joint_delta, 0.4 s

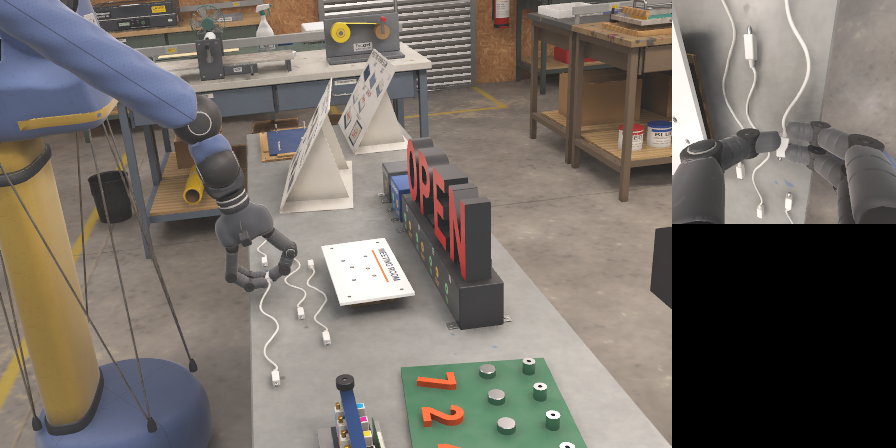R joints -13 101 -26 101 -34 5 -77, 544 -765 32, 25 9 -96, -97 3 -25, 4, tips 0 -15 158, 15 12 159, -15 12 160. Torso joints 854. Base. Camera 569 -2105 673, 8 93 -37, 99 -12 -8

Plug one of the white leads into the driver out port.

R564544356577691450549496t500513492i500491496m500488493 B500500500
